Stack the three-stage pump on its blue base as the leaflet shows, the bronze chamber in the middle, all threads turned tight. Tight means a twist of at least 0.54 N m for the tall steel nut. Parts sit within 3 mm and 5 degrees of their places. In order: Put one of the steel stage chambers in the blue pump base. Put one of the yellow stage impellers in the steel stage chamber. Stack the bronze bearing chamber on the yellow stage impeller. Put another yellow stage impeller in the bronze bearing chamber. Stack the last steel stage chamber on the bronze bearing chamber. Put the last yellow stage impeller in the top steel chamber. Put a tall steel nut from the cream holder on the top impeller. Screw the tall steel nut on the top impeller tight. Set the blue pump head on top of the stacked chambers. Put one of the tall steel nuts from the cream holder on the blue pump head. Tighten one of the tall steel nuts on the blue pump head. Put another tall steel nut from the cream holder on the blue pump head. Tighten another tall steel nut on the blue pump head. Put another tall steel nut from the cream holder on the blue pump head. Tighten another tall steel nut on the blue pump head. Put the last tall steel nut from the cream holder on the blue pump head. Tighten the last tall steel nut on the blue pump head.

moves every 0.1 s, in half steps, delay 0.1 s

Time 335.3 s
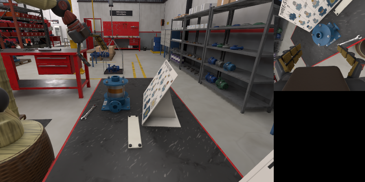C521 R448535461542584533452552429131e338460374

hold
hold
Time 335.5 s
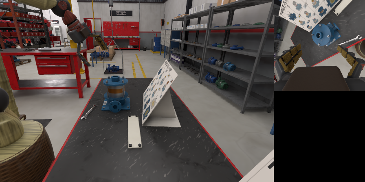C521 R448535461542584533452552429131e338460374

done
